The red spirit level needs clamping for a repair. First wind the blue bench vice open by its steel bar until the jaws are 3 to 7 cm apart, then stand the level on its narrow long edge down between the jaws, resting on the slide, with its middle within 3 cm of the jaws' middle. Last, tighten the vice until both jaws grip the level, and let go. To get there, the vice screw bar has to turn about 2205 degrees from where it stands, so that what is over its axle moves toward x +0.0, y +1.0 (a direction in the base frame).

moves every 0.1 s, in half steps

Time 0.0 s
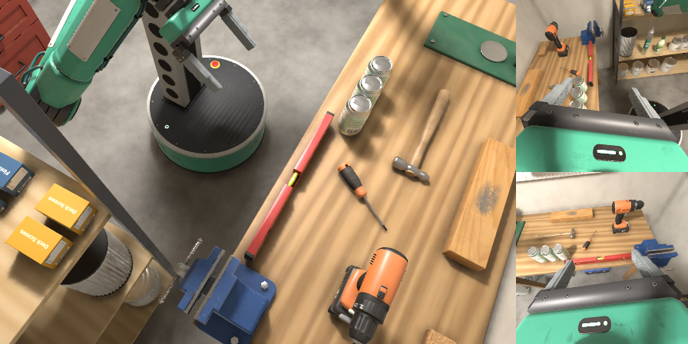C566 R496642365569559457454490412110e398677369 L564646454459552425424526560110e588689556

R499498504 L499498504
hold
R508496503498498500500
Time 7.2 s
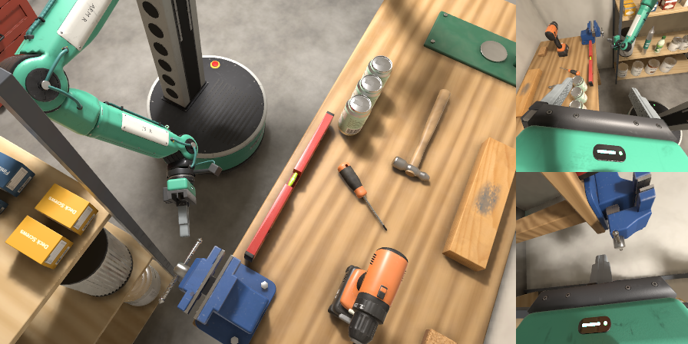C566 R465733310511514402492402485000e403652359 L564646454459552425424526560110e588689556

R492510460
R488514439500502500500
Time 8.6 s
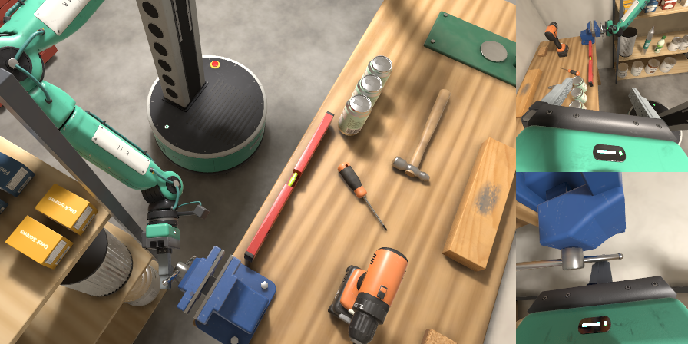C566 R460716280510515402492402484000e396642362 L564646454459552425424526560110e588689556

R553476586 L501500504
R555518586
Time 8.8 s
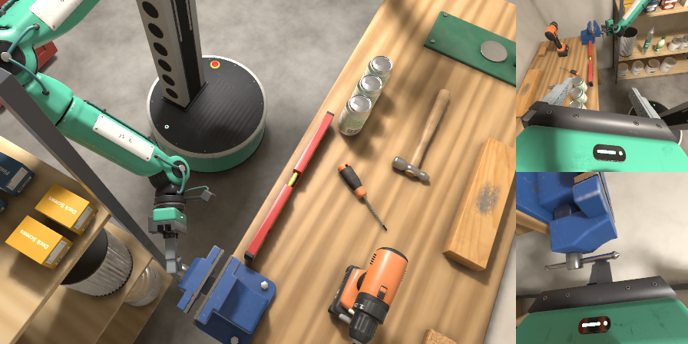C566 R464713287509515401492402485000e395641362 L564646454459552425424526560110e588689556

R550556577
R536584553e552556480
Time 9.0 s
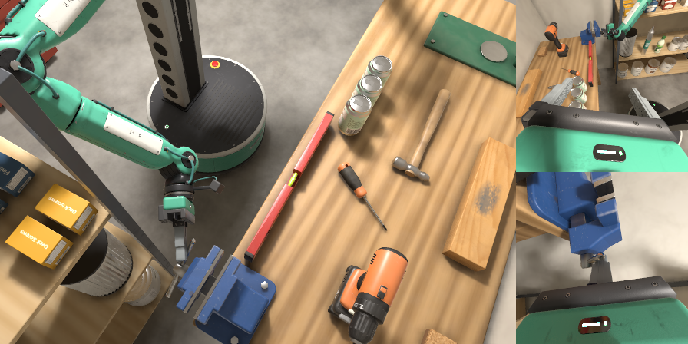C566 R467718294508514401492401486000e398645361 L564646454459552425424526560110e588689556

R520602524e560562482
R502600490 L502500502
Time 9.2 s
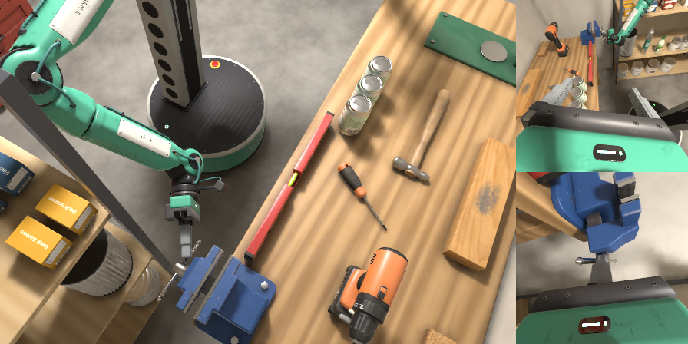C566 R468725295508511401491401488000e404650359 L564646455459552425424526560110e588689556

R483598459 L501500496
R464562425
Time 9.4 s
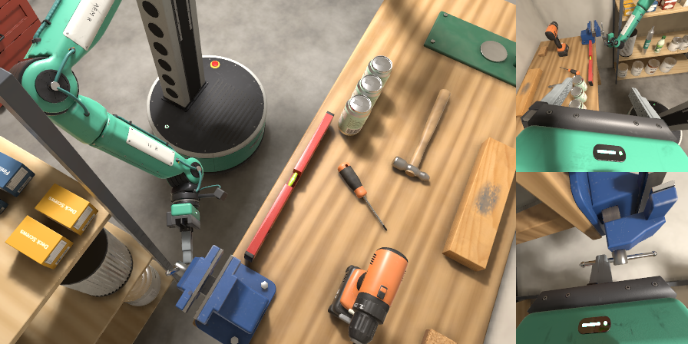C566 R467735292509512401492401487000e408655358 L564646455459552425424526559110e588689556

R454518413 L496498497
R453472415
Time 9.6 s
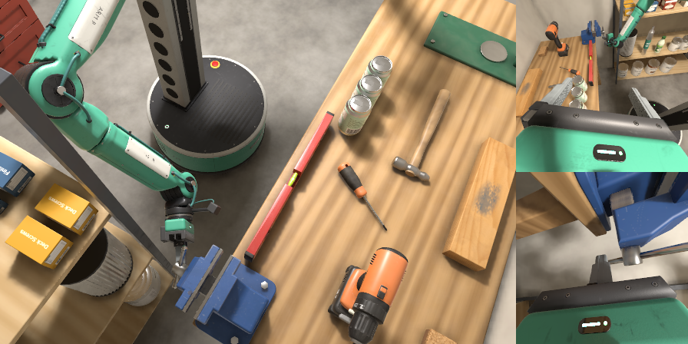C566 R464738284510513401492401486000e408656358 L565646454459552425424526560110e588689556

R455432432 L496496501
R465406464
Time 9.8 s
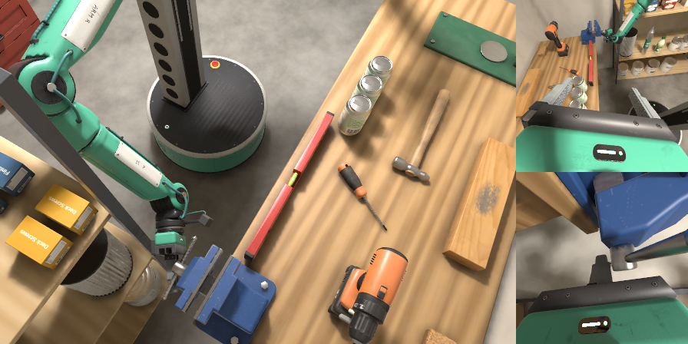C566 R459733276510515402492402485000e404652359 L564646453459552425424526560110e588689556

R486390498
R505386529
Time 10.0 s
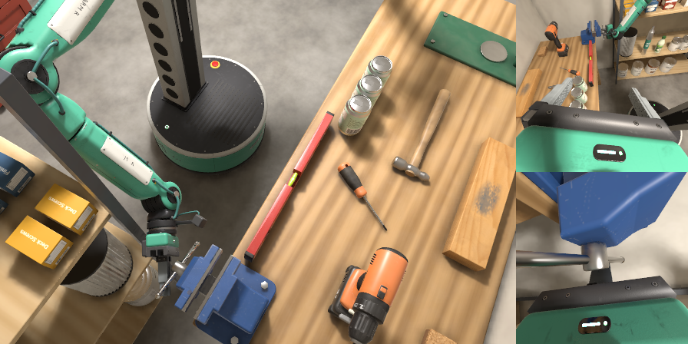C566 R457724275510515402492402485000e399645361 L564646453459553425424526560110e588689556

R532410562 L498498510
R549458583
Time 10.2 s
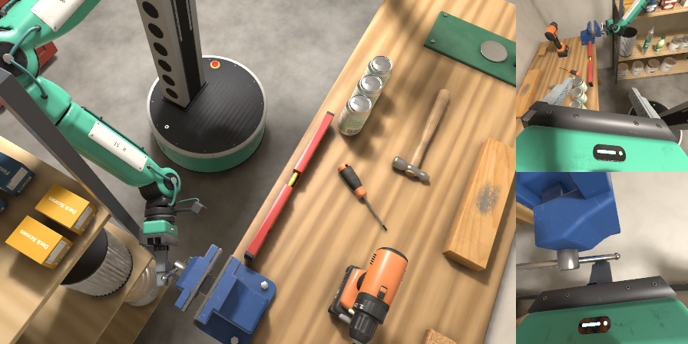C566 R459714281509515402491402484000e395641362 L563646454459552425424526560110e588689556

R556494590
R555532586
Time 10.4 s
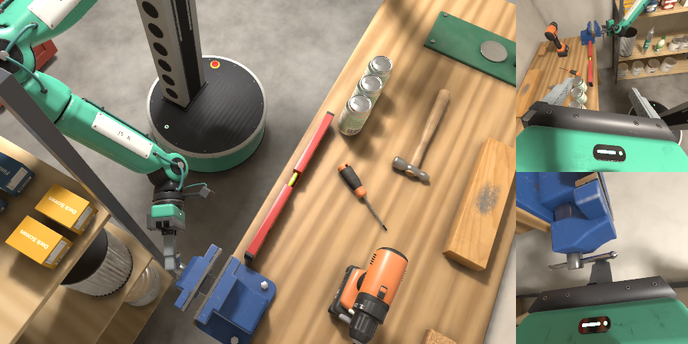C566 R463713289509514401492401485000e395641362 L563646454459552425424526560110e588689556

R549568573 L503500505
R533592544
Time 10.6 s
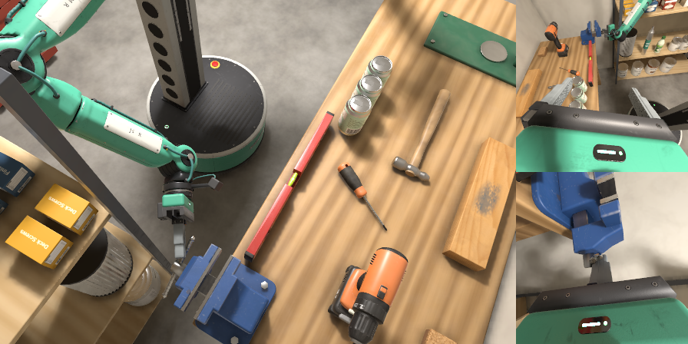C566 R466719295508513401492401486000e398645361 L564646454459552425424526560110e588689556

R516604513
R495600479e547548487
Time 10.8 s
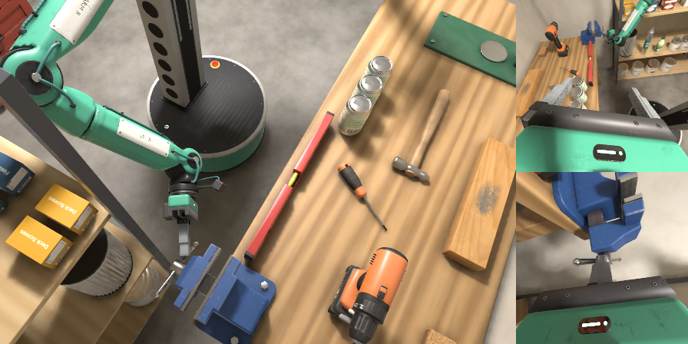C566 R467726296508511401491401488000e403651359 L564646455459552425424526560110e588689556

R480592448e536538492
R461544419
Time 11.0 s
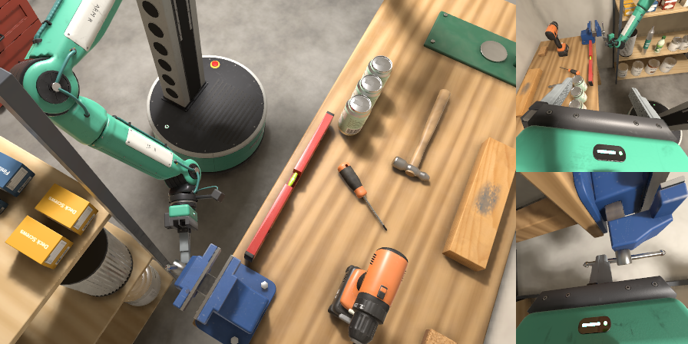C566 R466736292509512401491401487000e408655358 L564646455459552425424526559110e588689556

R448504412 L496498499
R448456422
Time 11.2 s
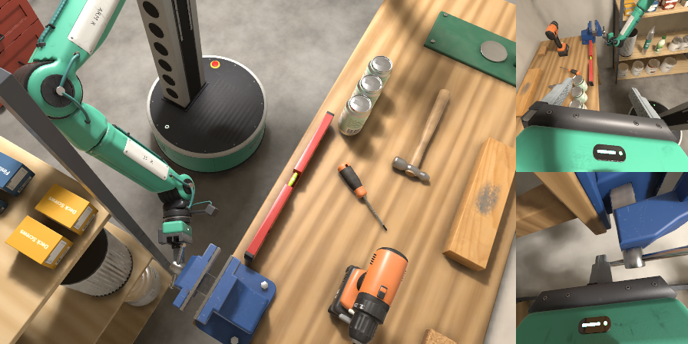C566 R462738283510514401491401486000e407655358 L565647454459552425424526560110e588689556

R451420443 L493496505
R466400474
